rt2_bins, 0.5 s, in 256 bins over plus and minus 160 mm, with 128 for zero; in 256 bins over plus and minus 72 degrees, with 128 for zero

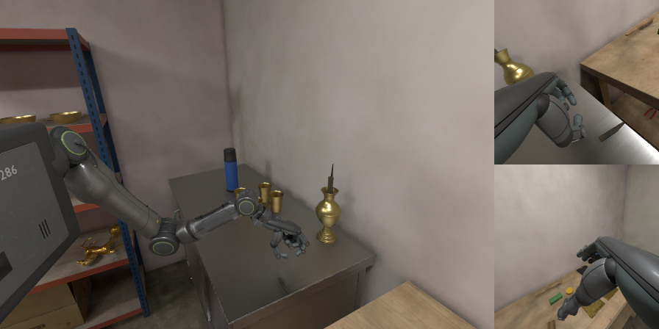R 607 -425 500, 61 44 -66, 76 -57 33, 114, tips 18 -13 147, 25 124 148, 5 125 149, -15 125 145, -33 123 122. L 715 264 64, 11 -23 -97, -99 -4 -11, 12, tips 21 -35 128, 21 -77 130, 7 -52 88, -12 -48 78, -25 -46 71. Camera 527 -390 653, 7 94 -34, 99 -10 -5

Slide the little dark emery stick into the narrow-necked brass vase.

0 128 128 128 128 128 128 0 128 128 128 128 128 128 128 128 128 128 128 128 128 128 128 102 108 100 111 134 138 228 128 128 128 128 128 128 128 128 128 128 128 128 128 128 128
